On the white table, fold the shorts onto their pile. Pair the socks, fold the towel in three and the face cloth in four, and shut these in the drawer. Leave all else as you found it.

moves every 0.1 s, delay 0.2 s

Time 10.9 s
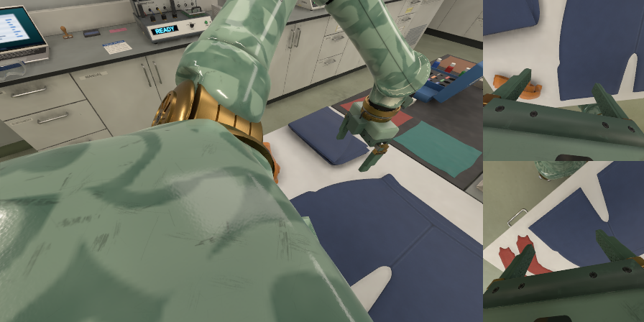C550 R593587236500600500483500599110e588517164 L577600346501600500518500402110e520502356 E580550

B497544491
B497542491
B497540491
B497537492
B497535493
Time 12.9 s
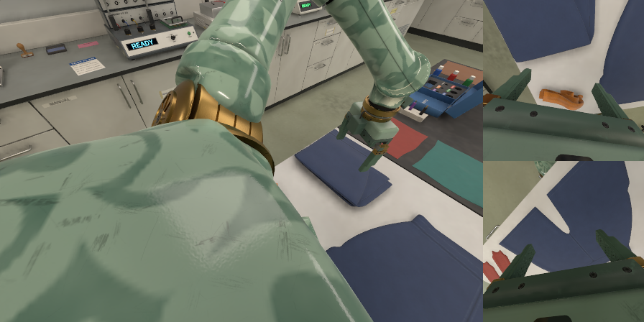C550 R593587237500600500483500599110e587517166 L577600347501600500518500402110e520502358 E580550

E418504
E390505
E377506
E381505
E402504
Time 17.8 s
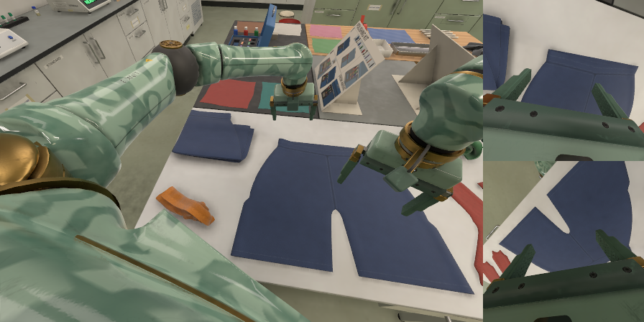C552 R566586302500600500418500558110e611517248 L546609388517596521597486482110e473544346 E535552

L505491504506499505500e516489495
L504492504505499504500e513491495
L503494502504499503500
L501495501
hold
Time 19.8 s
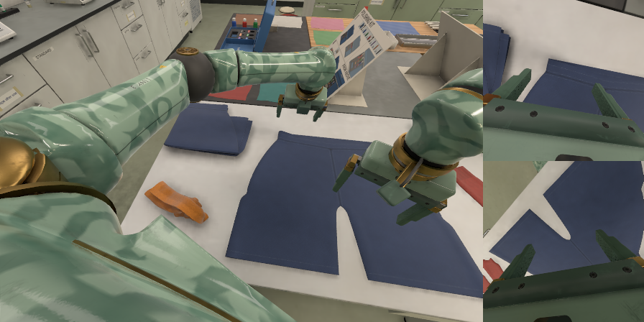C552 R563589298500600500418500558110e611516246 L547607386506594533599500484110e476547343 E535552

R499515499e503515503 L500514499e498525505
R499510499e503513502 L500509500e498524506
R499503499 L499502499e498516504
hold
hold
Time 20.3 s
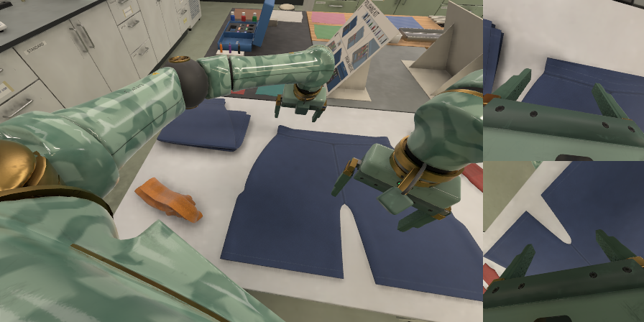C552 R560586294500600500418501558110e610515244 L545604382506594533599500484110e472552343 E535552

hold
hold
R478503499499497501494 L500501500500500500494
R455506498498494501487 L500501500501500500487
R448508498497492501500 L499502500
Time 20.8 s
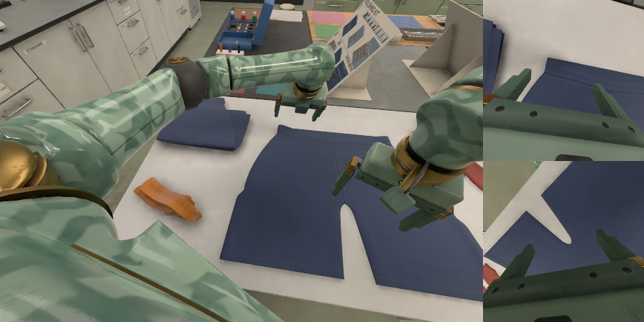C552 R557586294500600499417500556104e609516247 L545604383505594533599500484105e472552343 E535552

R451509498497492502494 L499502500500500500494
R455511498497493502500 L500503500
R458512497497493502494 L500503499500500500494
R460513497497492502500 L499504500
R463513498497492502494 L500505500500500500494
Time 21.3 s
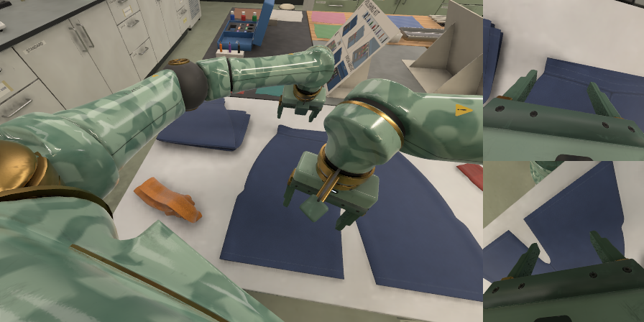C552 R531592293498600493410502544085e593520263 L545605383505594534599500484085e473553343 E535552

R467514498497493502500 L500506499
R470516498497493502493 L500507499500500500493
R473517498497493502500 L500507500
R476517499497492502494 L500507500500500500494
R480517499497492502500 L500507499
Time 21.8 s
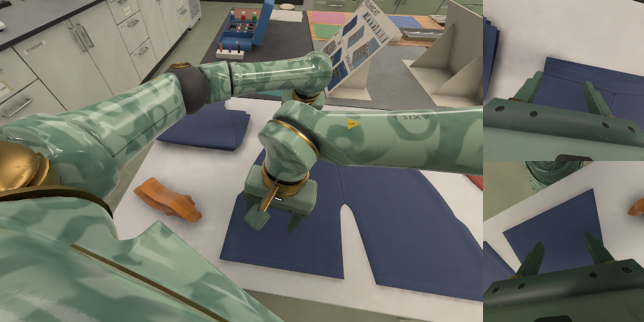C552 R515600292497599487405501532072e582526271 L545608383505594534599500484072e473554342 E535552

R483517499497493501494 L500508499501500500494
R486518498498493501500 L499509499
R490519499498493502500 L499510500
R493521500 L500512500
R494523500 L501515499
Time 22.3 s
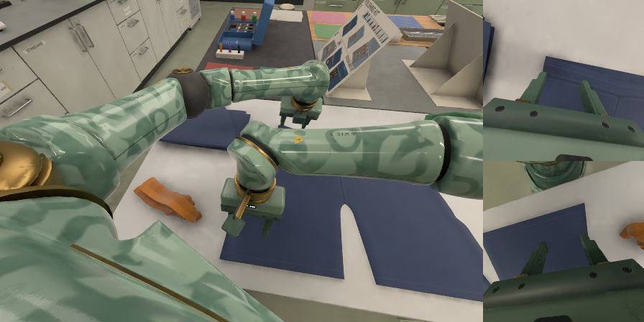C552 R505611292497598480401500517060e570535276 L545614383505594534599500484060e473557342 E535552

R496524500500500500500 L500519499
R498524500 L500520499
R499515500 L500512500
hold
R500500499
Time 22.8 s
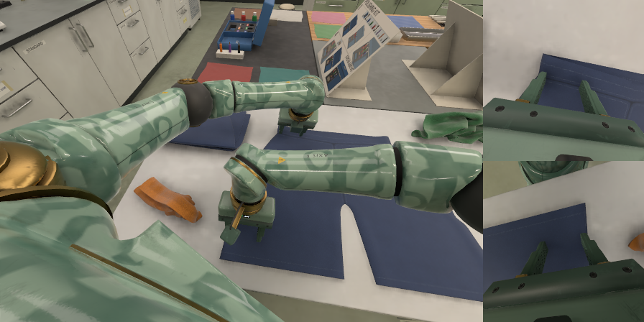C552 R503622292496598479401500516060e567542277 L545623383505594534599500484060e475562340 E535552

hold
hold
hold
R500502499 L499501500
R500504499 L499503500
R500505500 L500504500
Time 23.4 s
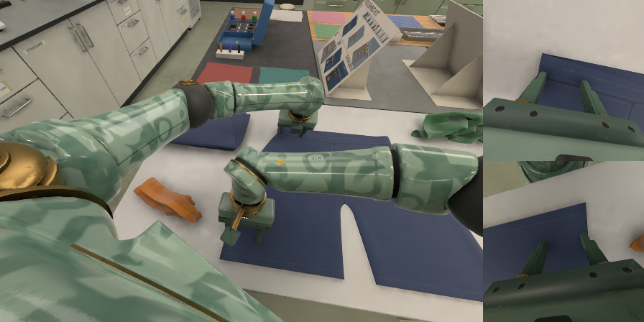C552 R503623292496598480401500516060e567543277 L545623383505594534599500484060e475562340 E535552

R500505500 L500504499
R499505500 L500504499
R499504500 L500504499
hold
L500504499
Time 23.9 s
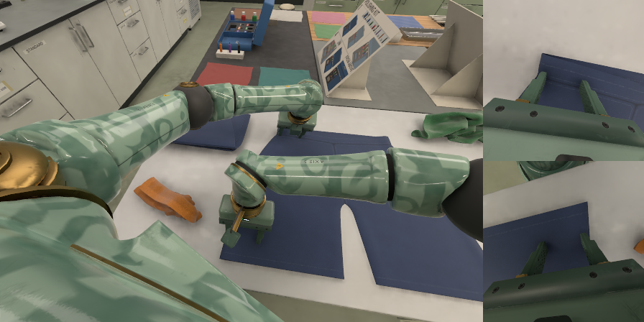C552 R503625292497598480401500516060e566544277 L545625383505594535599500485060e475563340 E535552

R500503499
hold
R500503500500500501494 L500504499499500501495
hold
R501503499500500500491 L501504499500500501493
R501503499
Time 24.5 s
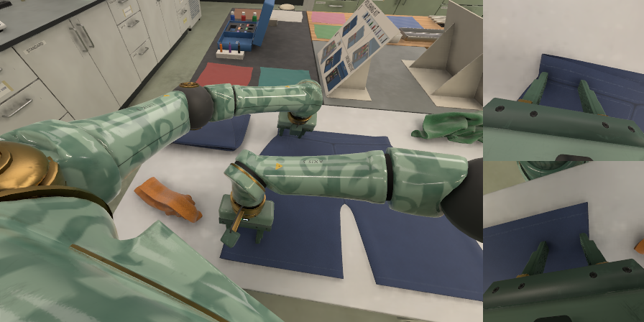C552 R503625292497598480401500516055e566544277 L545625383506594534599500485055e475563340 E535552

R501503499500499501495 L501504499499500501494
R503502499 L502504499
R503502499499500501494 L502504499500500500495
R503503499 L503504500
R503502499500500500494 L503503500500500501494
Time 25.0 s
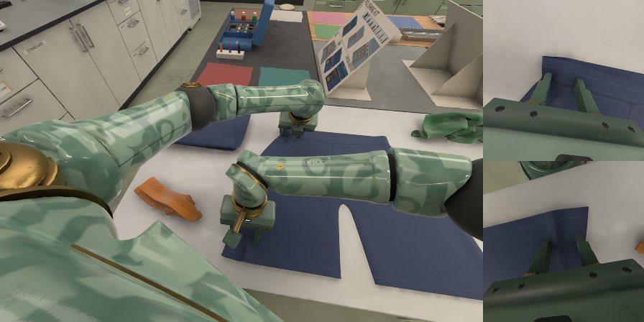C552 R504625292497598480401500515038e567544277 L546625383505594534599500485038e476563339 E535552

R505502499 L504503499
R505502499500500500495 L504503499500500500495
R504502499 L504503499
R504502499500500500494 L504503499500500500494
R505502499 L505503499
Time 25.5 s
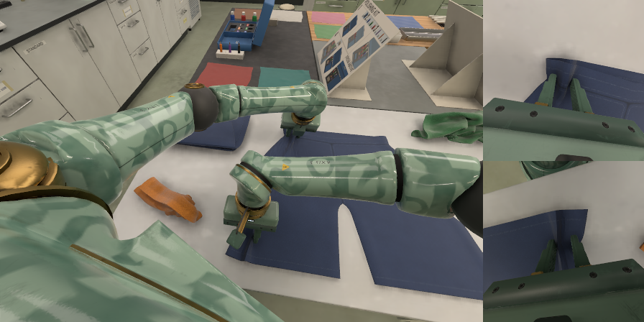C552 R506625292497598480401500515027e569543277 L548625383505594535599500485027e478563339 E535552

R505502498499500500494 L504503499500500500495
R505502498 L505503499
R505502499500500500492 L505503499499500500492
R506502499500500500492 L506503499499500500492
R506502498 L506503499500501500495
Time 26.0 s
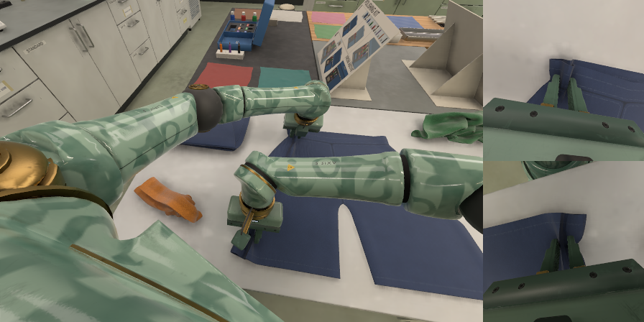C552 R508625292497598480401500515008e571543276 L550625382505594534599500485010e481562338 E535552

R505502498 L504503500500500500495
L502503500500500500500
hold
hold
hold
R502494499 L501498500
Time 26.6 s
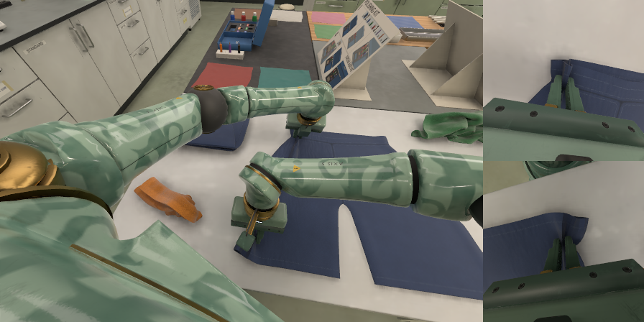C552 R510625291497598480401500515008e572543276 L552625382505594534599500484009e483562337 E535552

R503486499 L501493500
R503481499 L502489500
R503479499 L502487499
R505479498 L503488499
R506479499 L503488499
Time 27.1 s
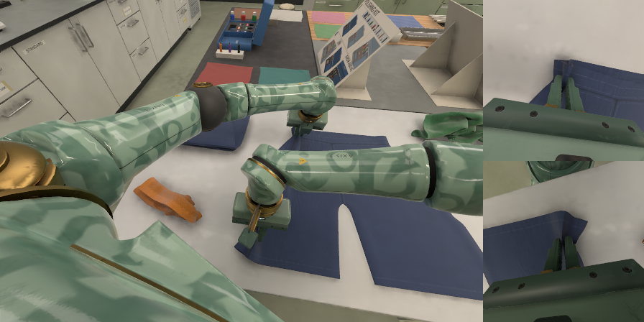C552 R511618291497598480401500515008e574538275 L552621382505594534599500484009e482561337 E535552

R507479499500500502500e515491494 L504488499502500502500
R508478499501500505500 L504488499503500503500
R511477499502500506500 L505489499504500504500
R513476499502500505500 L506489499504500504500
R516476499502500505500 L507489498504500504500
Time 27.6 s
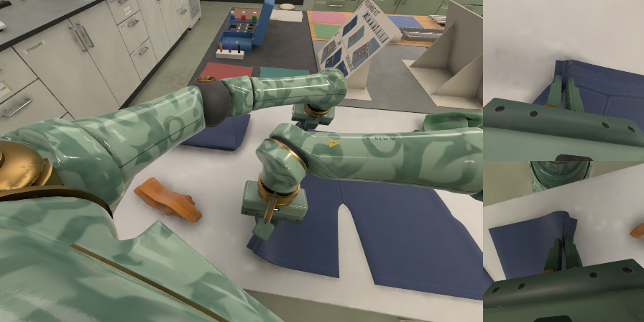C552 R515606290491598482401494515008e583532271 L554615381502593537599505484009e485558337 E535552

R518476500502501505500 L508489497504500504500
R520475500502501506500 L509489497504500504500
R520476499501500505500 L509489497503500504500
R512485499 L506494498502500503500
R503495500500500501500
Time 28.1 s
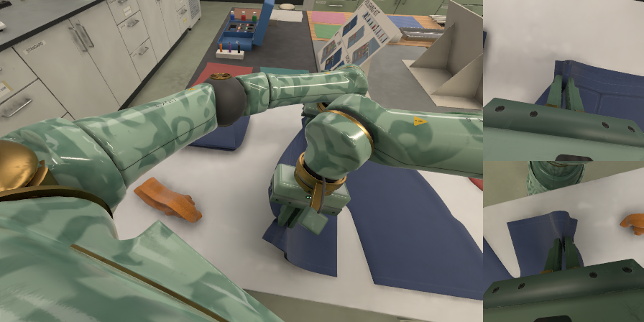C552 R525592290481597486403483516008e597526262 L559609380495590543598513485009e494554333 E535552

R499499500 L499499500
hold
hold
hold
hold
hold
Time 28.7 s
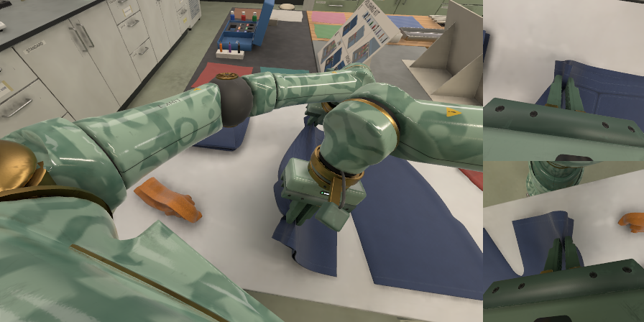C552 R526591290480597486403482516008e598525261 L559608380494590544598514485009e495554332 E535552

hold
B501497501
B503489504
B506479509
L502500499 B510468513
B513458517
